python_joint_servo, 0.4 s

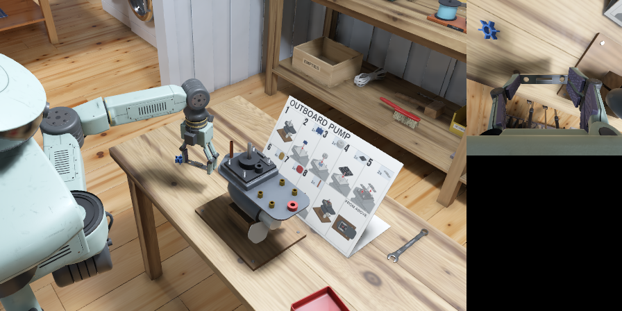R joints -77 98 90 93 82 90 -40, 692 276 103, -1 -1 -100, 42 -91 0, 84. Torso joints 615. Base. Camera 112 -639 1008, 48 61 -63, 79 -61 0
arm.servo_j([-1.351, 1.709, 1.564, 1.623, 1.423, 1.579, -0.705])
arm.gripper.move(0.084)
torso.move(0.615)
base.move(0.000, 0.000, 0.000)

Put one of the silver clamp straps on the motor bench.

arm.servo_j([-1.313, 1.614, 1.674, 1.574, 1.526, 1.470, -0.778])
arm.gripper.move(0.076)
